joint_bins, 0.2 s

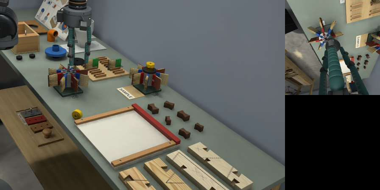R joints 29 -9 3 125 -16 59 -155, 440 -170 140, 1 -1 -100, 87 49 1, 55. Torso joints 710. Base. Camera -134 -1292 685, 56 68 -47, 81 -58 12

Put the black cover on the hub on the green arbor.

126 126 114 145 129 124 134 97 128 128 128 128
